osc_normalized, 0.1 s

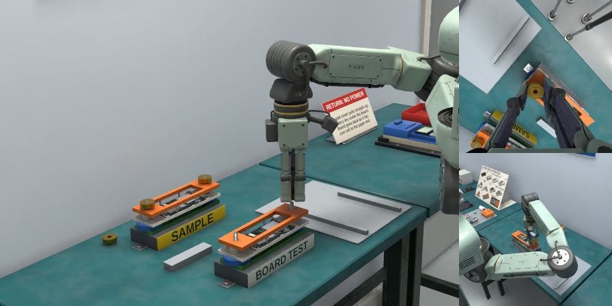R 562 55 119, 0 0 -100, -72 70 0, 27. Base. Camera -220 976 616, 68 -66 -33, -71 -71 -4

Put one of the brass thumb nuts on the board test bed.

[0.000, 0.000, -0.013, 0.000, 0.000, 0.000, 0.64, 0.000, 0.000, 0.000]
